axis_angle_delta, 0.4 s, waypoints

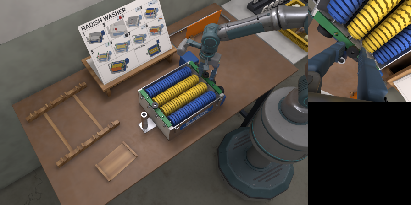R 358 371 151, 0 0 -100, 78 62 0, 39. Base. Camera -240 927 1172, 46 -23 -86, -44 -90 0

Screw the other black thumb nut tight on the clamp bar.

position: -1.4 0.6 0.0; rotation: 0.00 0.00 1.00 54.7
base: 0.0 0.0 0.0
